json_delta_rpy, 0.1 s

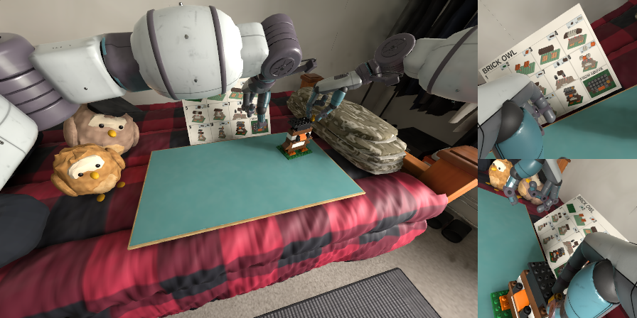R 774 -392 192, 9 14 -99, 51 84 17, 1, tips 22 44 153, 24 75 154, 9 56 78. L 748 -145 207, 1 0 -100, -98 -22 -1, 38, tips 22 -18 143, 22 -98 145, 9 -54 93. Camera 262 -13 481, 73 -12 -68, -16 -99 0

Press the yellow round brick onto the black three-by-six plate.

{"right": {"position": {"x": 0.1, "y": -0.1, "z": -1.7}, "grip": 0.00}}
